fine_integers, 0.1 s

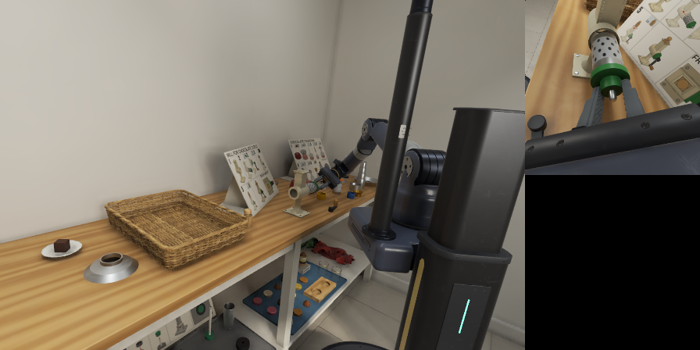R 559 231 884, -52 76 -39, 51 64 57, 29. Base. Camera -786 473 1252, 97 2 -24, 4 -100 8
55941,23109,88398,-3201,-21120,-10317,2864,0,0,0

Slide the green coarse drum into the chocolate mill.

54571,24198,88414,-3199,-21104,-10307,0,-9,-3,0
